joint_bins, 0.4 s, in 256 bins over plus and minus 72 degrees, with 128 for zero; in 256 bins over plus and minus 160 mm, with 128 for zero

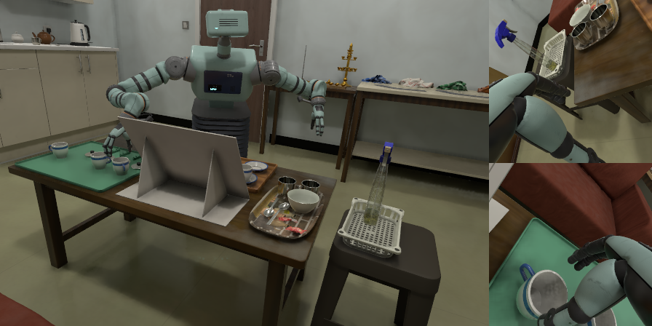R joints 45 67 -18 108 64 -107 114, 611 -400 95, 0 0 -100, 72 -70 0, 71, tips 13 -2 104, 18 81 105, 4 81 105. L joints -9 63 40 134 84 -83 48, 450 419 165, 0 0 -100, -100 0 0, 81, tips 13 11 103, 18 -89 104, 3 -89 105. Torso joints 19. Base. Camera 1735 -55 497, -93 11 -36, 10 99 6

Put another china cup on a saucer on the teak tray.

126 123 124 124 117 136 126 235 128 126 128 128 130 128 128 129 128 128 128 128 128 128 128 128 255 128 128 128 128 128 128 128 128 128 128 128 128 128
